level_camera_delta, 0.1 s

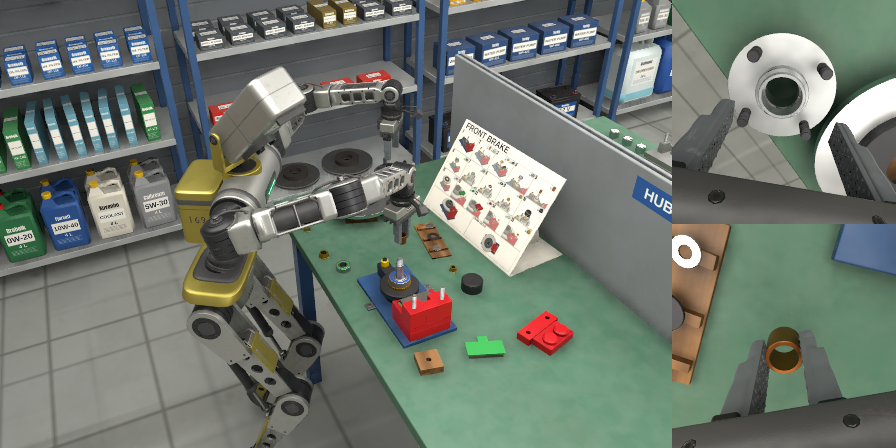R 138 1095 1468, 1 100 0, -67 1 -75, 26. L 136 1027 1856, 0 100 0, -36 0 -93, 78. Base. Camera 1149, -3 58 81, 100 5 0

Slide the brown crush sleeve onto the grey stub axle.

R495464449499498501476 L500500500 B500500500
